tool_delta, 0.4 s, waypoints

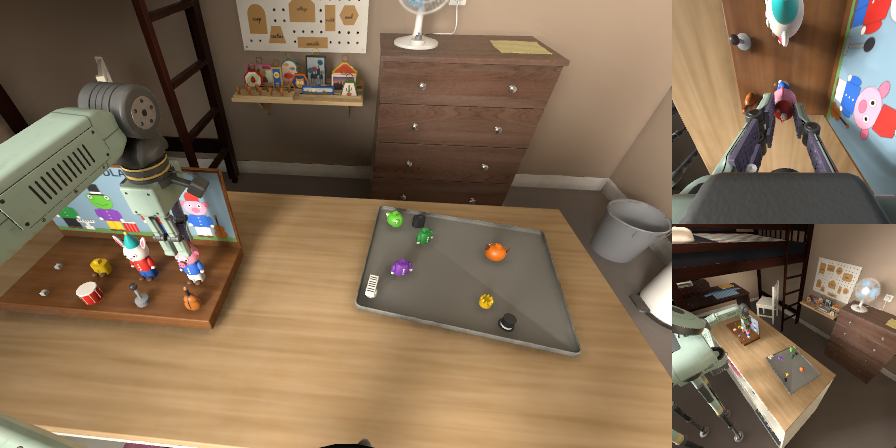R -286 421 421, 0 100 0, 9 0 100, 23. Base. Head 5 42. Camera 1352, 0 67 74, 100 0 0

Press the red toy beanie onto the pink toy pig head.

R500500499500500500515 B500500500 E500500
